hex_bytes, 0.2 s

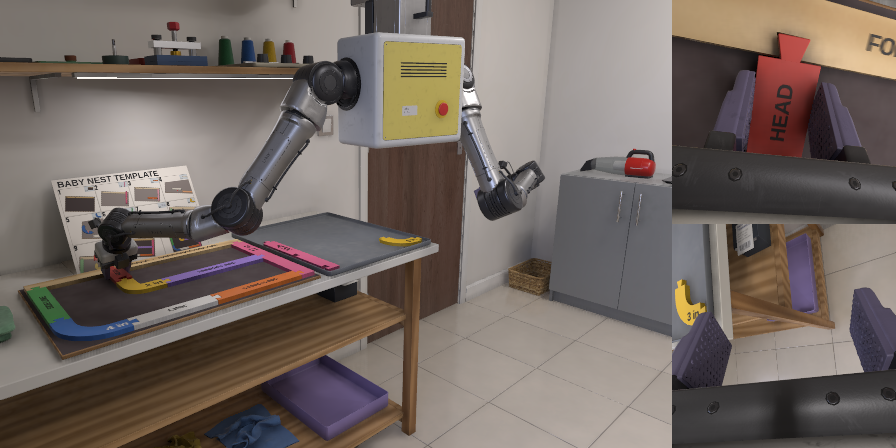R 531 384 1762, -72 56 41, 67 42 61, 94. L -618 473 1315, -33 83 46, 74 -7 67, 43. Base. Camera 513, 0 26 97, 100 1 0

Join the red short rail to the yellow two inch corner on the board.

8008008008008008000007F47FF8338437B685BA67800800800
